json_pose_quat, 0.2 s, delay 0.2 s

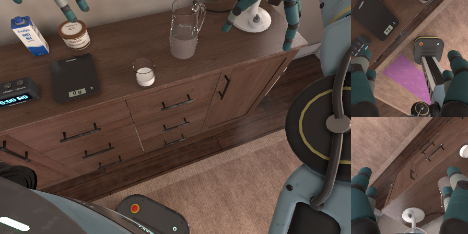R 561 -102 1184, 0 0 -100, 0 100 0, 112, tips 19 -66 131, 19 66 131, -19 66 131, -19 -66 131. L 406 294 1224, 0 0 -100, 0 -100 0, 112, tips 19 66 131, 19 -66 131, -19 -66 131, -19 66 131. Camera 156 -80 1459, 44 17 -88, 41 -91 3
{"right": {"position": [0.561, -0.102, 1.184], "rotation": [0.001, 0.000, -1.000, 0.000], "gripper": 0.112, "thumb": [0.019, -0.066, 0.131], "index": [0.019, 0.066, 0.131], "middle": [-0.019, 0.066, 0.131], "ring": [-0.019, -0.066, 0.131]}, "left": {"position": [0.406, 0.294, 1.224], "rotation": [0.001, 1.000, 0.000, -0.001], "gripper": 0.112, "thumb": [0.019, 0.066, 0.131], "index": [0.019, -0.066, 0.131], "middle": [-0.019, -0.066, 0.131], "ring": [-0.019, 0.066, 0.131]}}

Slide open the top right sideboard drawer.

{"right": {"position": [0.561, -0.102, 1.172]}, "left": {"position": [0.406, 0.293, 1.211]}}
